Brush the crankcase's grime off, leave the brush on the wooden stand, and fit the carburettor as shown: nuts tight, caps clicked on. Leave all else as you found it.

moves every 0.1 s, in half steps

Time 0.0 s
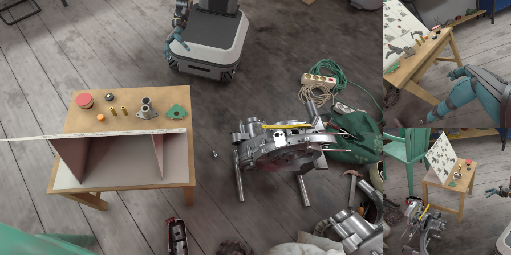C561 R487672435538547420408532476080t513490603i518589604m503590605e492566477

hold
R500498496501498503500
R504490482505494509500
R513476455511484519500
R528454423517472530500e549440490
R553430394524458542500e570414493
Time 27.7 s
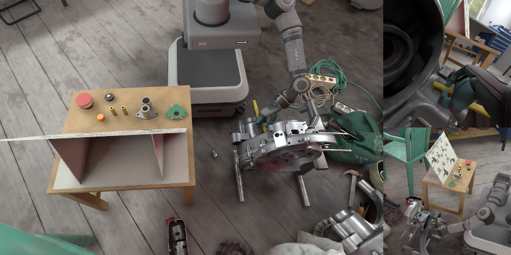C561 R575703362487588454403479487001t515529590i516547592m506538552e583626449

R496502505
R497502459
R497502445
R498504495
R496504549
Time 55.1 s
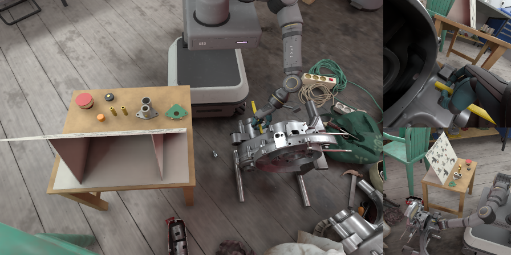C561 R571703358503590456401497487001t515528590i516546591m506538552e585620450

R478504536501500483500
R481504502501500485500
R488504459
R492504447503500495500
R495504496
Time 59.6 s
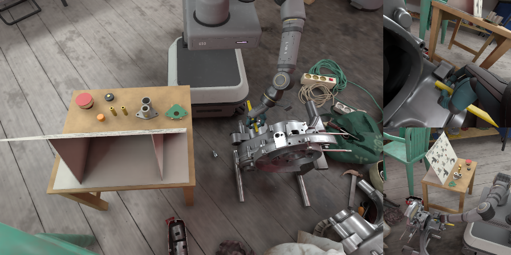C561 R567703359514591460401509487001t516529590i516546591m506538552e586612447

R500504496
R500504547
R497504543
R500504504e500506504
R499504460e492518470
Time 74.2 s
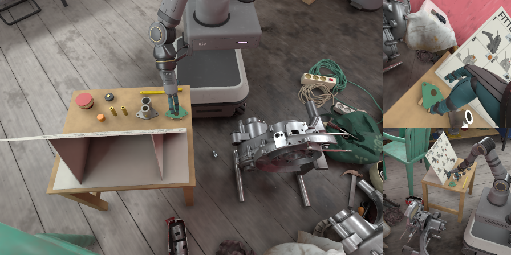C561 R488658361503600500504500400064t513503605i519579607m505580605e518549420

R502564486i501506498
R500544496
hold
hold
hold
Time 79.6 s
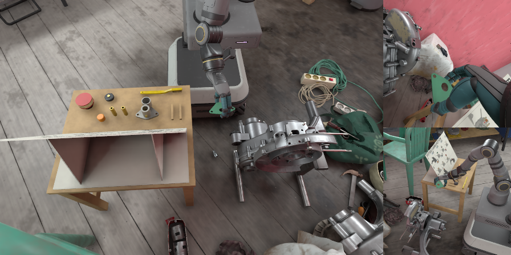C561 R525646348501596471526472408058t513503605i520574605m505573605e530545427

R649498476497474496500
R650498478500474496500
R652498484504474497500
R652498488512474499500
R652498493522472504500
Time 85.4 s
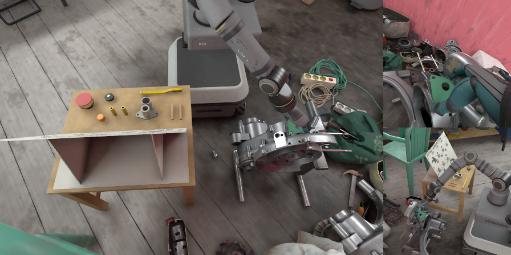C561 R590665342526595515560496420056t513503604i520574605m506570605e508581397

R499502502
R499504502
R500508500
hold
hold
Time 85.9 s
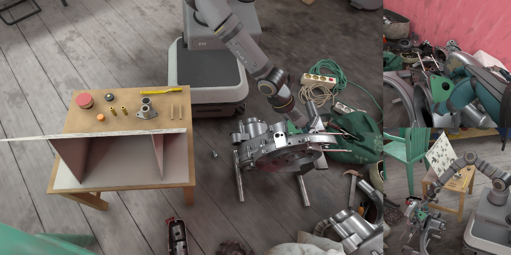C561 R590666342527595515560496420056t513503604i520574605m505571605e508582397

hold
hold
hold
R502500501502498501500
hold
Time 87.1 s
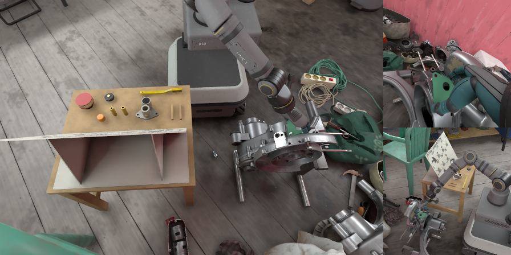C561 R590667342527595516560496420056t513504604i520574605m505571605e508583397

R501498503500504500500
hold
Rm500499500
R498498499500502500500m500502500
Rt500501500
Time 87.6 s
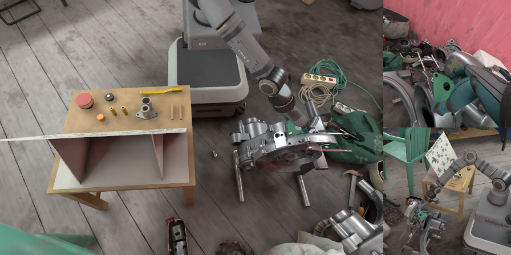C561 R590667343527595515559496419056t513504604i520573605m505571605e509581397

R500500500
hold
Rm500498500
hold
hold
R499498502500498500500
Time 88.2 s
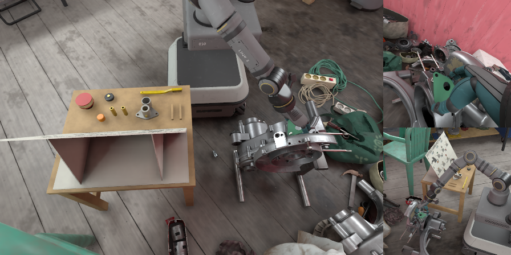C561 R590667343527595515558496419055t513504604i520573605m505571605e509581397

R499498502500496500500
Ri500499500
Rt500501500m500503500
hold
hold
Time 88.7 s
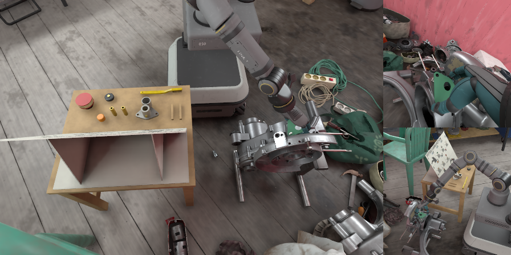C561 R590667343527595516560496420056t513504604i520573605m505573605e508582397

Rm500497500
hold
R499500502
hold
Rt500501500i500499500
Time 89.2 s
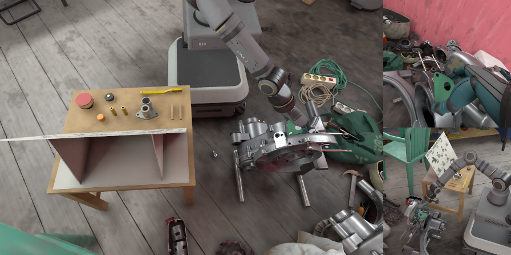C561 R590667343527595516560496420054t513504604i520573605m505570605e508582397

hold
hold
R502498501500502500500
R502498501500504500500t500501500
hold
Ri500501500m500504500
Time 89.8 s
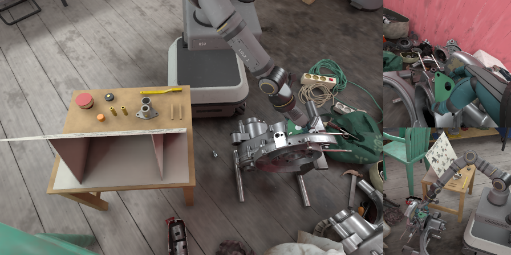C561 R590667343527595515559496419054t513505604i520573605m505570605e510580397

hold
R500500500
hold
hold
hold
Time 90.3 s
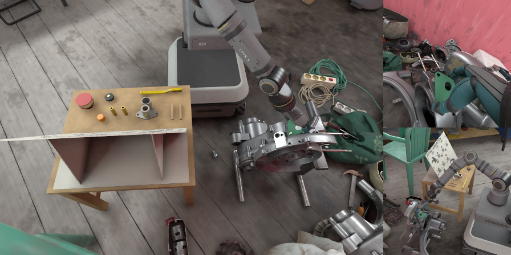C561 R591667343527595515558496419056t513505604i520574605m505574605e510580397

R499500502500496500500
R501498503500494500500
R501498503500494500500
hold
Rt500499500
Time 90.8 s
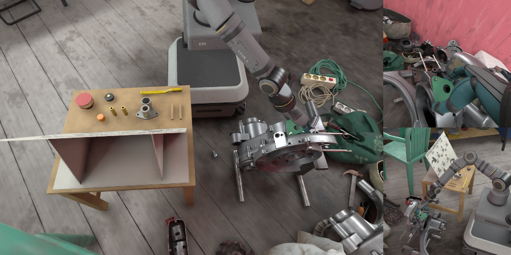C561 R591667343527595516561496421056t513505604i520574605m505574605e509582397

hold
hold
R503500499500510500500
R504500497500518500500
R504498495500518500500
R502498496m500500501
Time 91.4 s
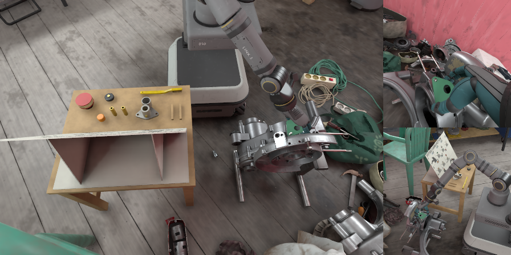C561 R591667343527595514557496418056t513504604i520574605m505574605e514577398

hold
R498498499500504500500
R500500500m500501500
hold
R500500500500500500500
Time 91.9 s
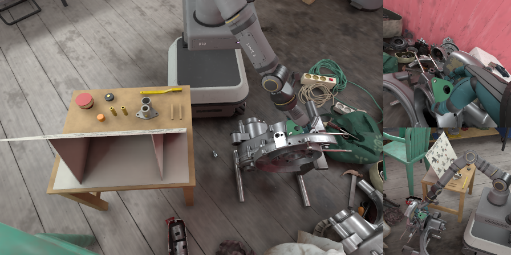C561 R591667343528595513553496415056t513504604i520574605m505574605e516575398

hold
R500500500499498502500t500498500i500503500m500503500
R500500500496498509500t500495500i500505500m500507500
R502500501491496520500i500505500m500508500
R504498502486496529500m500507500
R505494503483496536500m500505500
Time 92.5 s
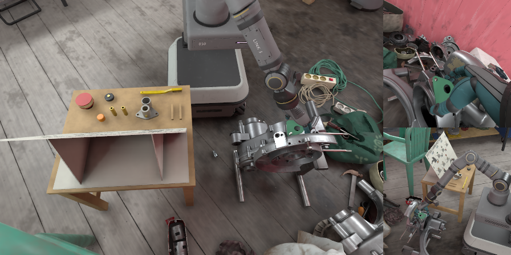C561 R591667343520597510555497416066t513500604i520579605m506580605e523571400

R505488503481496535500m500503500
R504482502482496533500
R498472510487496523500
R488466521m500498500
R478474536m500497500
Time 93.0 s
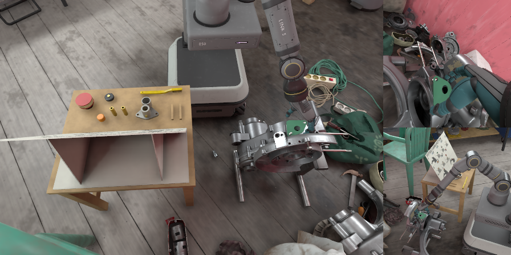C561 R591664344501600500557500418068t513500604i520579605m506582605e539562409

R473486547m500497500
R477494538
hold
hold
hold
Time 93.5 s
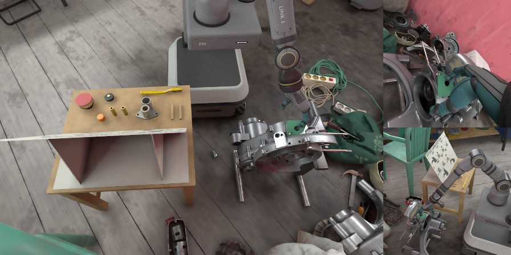C561 R587662350500600500557500418067t513500604i520579605m505580605e542557415

R499500502
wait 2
R497504501
R497510501
R497512501
R498512499
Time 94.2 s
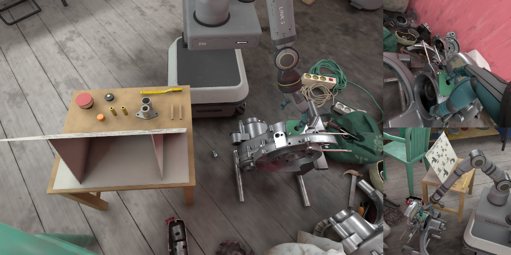C561 R587663351500600500557500418067t513500604i520579605m505580605e543557415

R501508498
R503506499
R504504500
R504506500
R504506500
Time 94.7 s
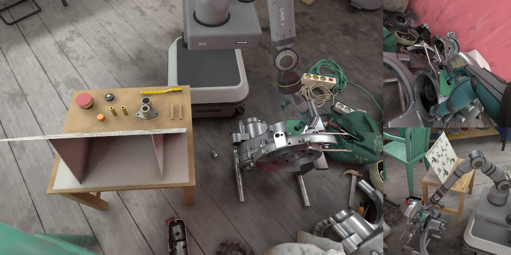C561 R587664350501600500557499418066t513500604i520578605m505580605e544558415

R504506500
R504506500i501503500
hold
Ri501504500
Ri501504500
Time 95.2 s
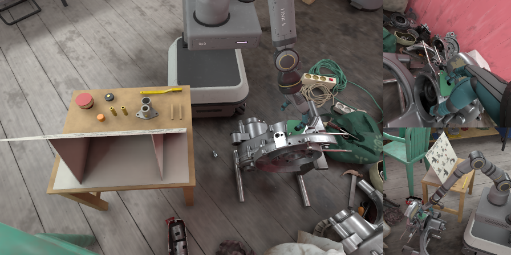C561 R588664350501600499557499418066t513500604i519577606m505580605e545558415

hold
hold
Ri502505499
hold
hold
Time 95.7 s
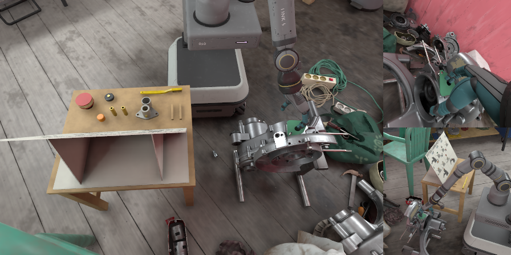C561 R588664350501600500557499418067t513500604i520580605m505580605e545558415

R502504501i501502499
Rt500499500i499500500m500501500
R500480500t500493500i499504500m500506500
R498452499
R476430500495504497500m500505500
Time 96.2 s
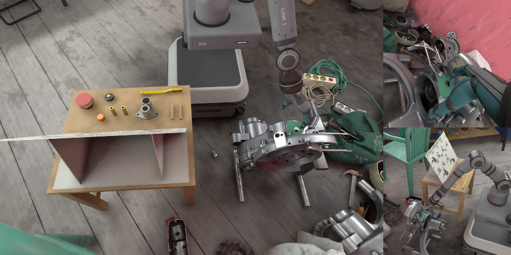C561 R588663350500600500557500418078t513494604i520585605m506584605e543558414

R445422498485506495500
R410440499475510488500
R380462496467514485500
R360478491463518485500
R350484489466522488500
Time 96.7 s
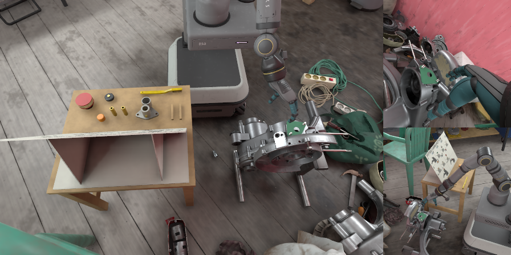C561 R575653350506599488553486416080t513493604i520586605m506586605e544550425

R346490493472522493500
R346496498480522499500e481496493
R346500502486520502500e476498486
R347500505491520505500e472500484
R348500507496520505500e466500484
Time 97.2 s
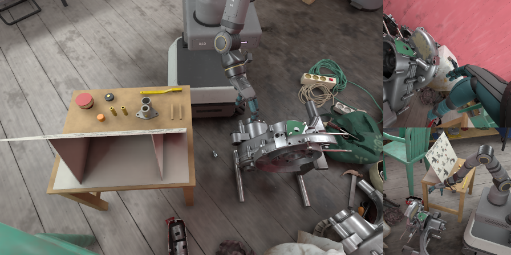C561 R542652348506595470539470413080t513493604i520586605m506586605e540549424

R348500512499522506500e463500485
R351500515501522507500e461500484
R350500517501522507500e462502482
R351500520502520505500e460504481
R352500523504520506500e459508478
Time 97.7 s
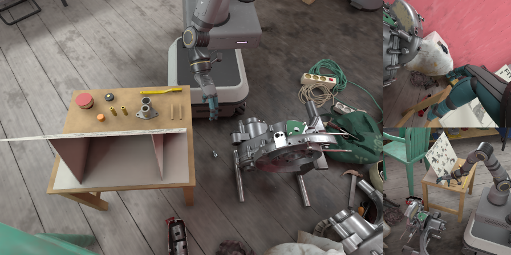C561 R513652351498595469527471408080t513493604i520586605m506586605e533549421

R352498527505520504500e457510479
R350498531508520502500e454512476
R351498533508518497500
R350500535508518493500
R353500539510518489500
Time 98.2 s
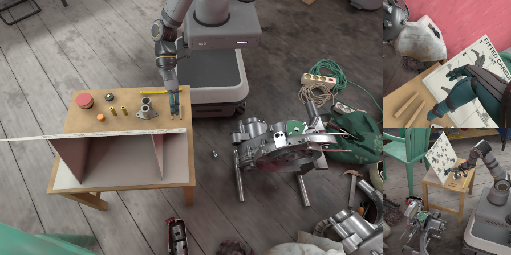C561 R484651357494596474516475404080t513493604i520586605m506586605e523552416

R357502540510516485500
R380514534508514484500
R412530527506510487500
R448534515
hold
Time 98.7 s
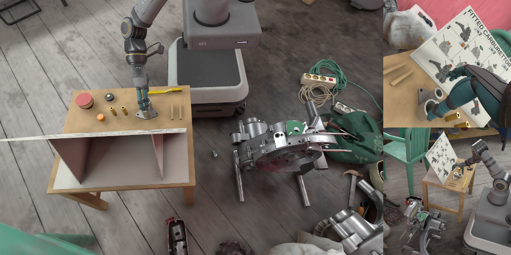C561 R462655363501598479505479402080t513493604i520586605m506586605e511559410

hold
hold
hold
R499518502
R499534502e494526480
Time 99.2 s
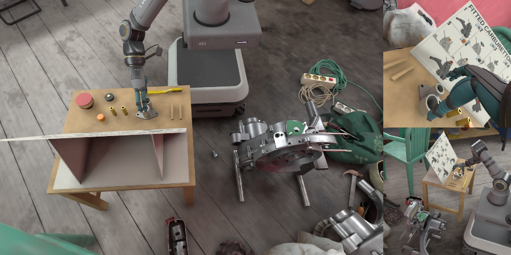C561 R461657363501598479505479402080t513493604i520586605m506586605e510560409

R499548502
R499548502
R500536500
hold
hold
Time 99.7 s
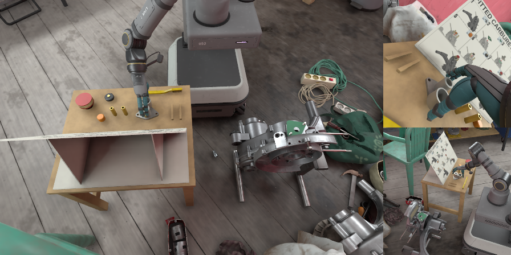C561 R461665363501598479505479402080t513493604i520586605m506586605e508566405

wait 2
Rt500504500i500496500m500497500
Rt500506500i500493500m500495500
hold
Rt500505500i500494500m500495500
Rt500505500i500499500m500495500
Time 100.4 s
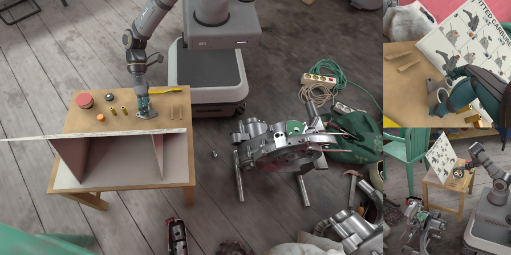C561 R461665363501598479505479402068t513499604i520579605m505580605e508566405

Rt500506500m500495500
Rt500502500i500497500m500499500
Rt500519500i499488500m500492499
Rt502537496i498479500m500483498
Rt504550488i498474498m499476496
hold
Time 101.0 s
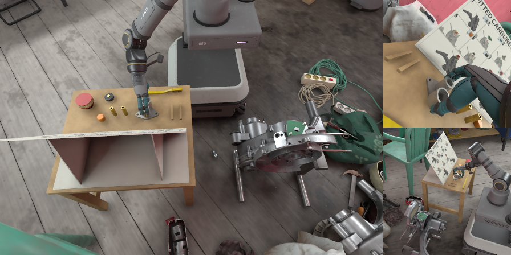C561 R461665364501598479505479402061t513503605i521575605m504577605e508566405

Rt504549486i497474497m500476495
hold
hold
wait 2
R500482500
R500462500
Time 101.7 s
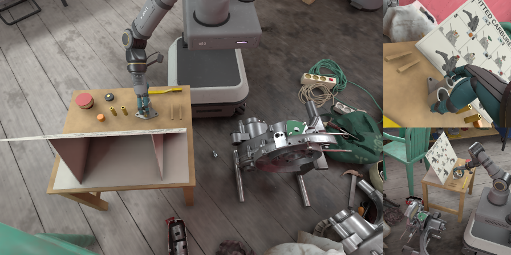C561 R461664363501598479505479402060t513504605i522575605m503577605e508566405

R500448500
R500448500
R500462500
hold
hold
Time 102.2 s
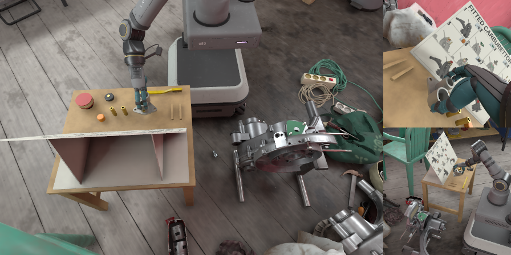C561 R461656364501598479505479402060t513504605i522575605m503577605e510560409

hold
hold
R505472498
R516450494499498502500t502548486i496473496m503476495
R547440485497494507500
R581446474494490513500
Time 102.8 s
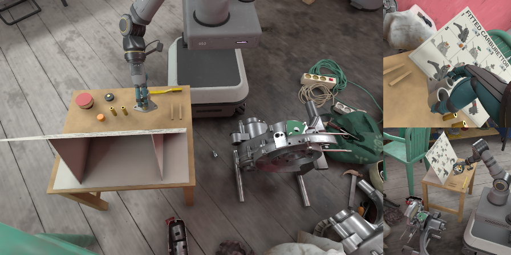C561 R463651363500598479506479402060t511504605i522575605m504577605e513556412

R611464467491488514500e564454548
R626480463491486514500e563464544
R635492463492484512500
R637496463491482509500t506548486i494473496
R638498466493480506500
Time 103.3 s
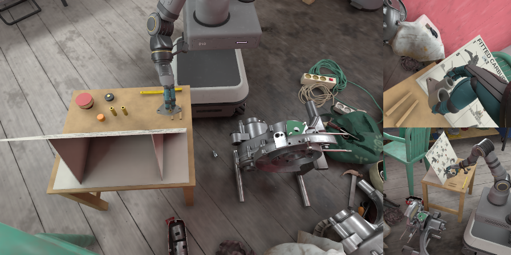C561 R486646355493596473517474405060t510503605i522575605m504577605e524548421

R639498469495480502500
R638498471496480498500
R639498473495480496500t507548486
R640498476496480494500e537498515
R641498479499480493500e539500512
